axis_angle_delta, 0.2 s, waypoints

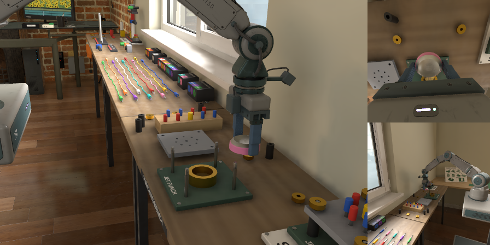R 663 -193 97, 1 -1 -100, 3 -100 1, 70. Base. Camera 327 -883 428, 25 90 -35, 96 -26 2

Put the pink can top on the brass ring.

position: -4.7 0.2 1.0; rotation: 0.40 0.91 0.07 0.4; gripper: 6.7
base: 0.0 0.0 0.0
